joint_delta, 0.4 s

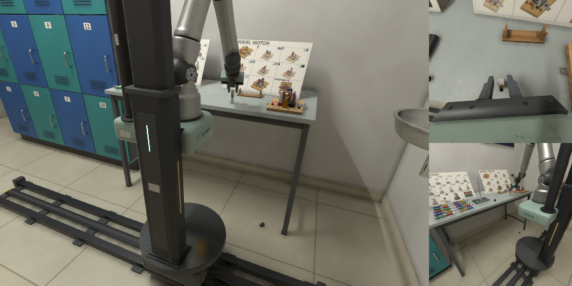R joints 17 18 -1 143 -54 -25 -154, 470 -64 835, 61 15 -78, 23 -97 0, 29. Torso joints 434. Base. Camera -733 -447 1141, 83 33 -44, 38 -92 2

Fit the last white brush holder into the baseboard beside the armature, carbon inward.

R506508503501512489486471 B500500500
